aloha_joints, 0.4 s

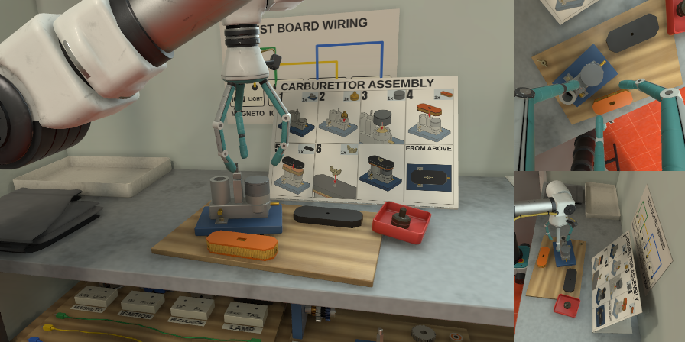R joints 5 117 3 116 -65 81 -3, 393 -368 157, 1 0 -100, -89 -46 -1, 78, tips 0 -46 199, 39 23 199, -39 23 200. Torso joints 278. Base. Camera -323 -539 370, 93 21 -31, 20 -98 -6
[0.096, 2.042, 0.060, 2.020, -1.128, 1.410, -0.049, 0.45, 0.000, -0.046, 0.199, 0.039, 0.023, 0.199, -0.039, 0.023, 0.200, 0.278, 0.000, 0.000, 0.000]

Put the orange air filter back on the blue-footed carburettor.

[0.481, 2.053, -0.402, 2.291, -1.216, 1.299, 0.644, 0.46, 0.000, -0.046, 0.199, 0.040, 0.023, 0.199, -0.040, 0.024, 0.200, 0.276, 0.000, 0.000, 0.000]
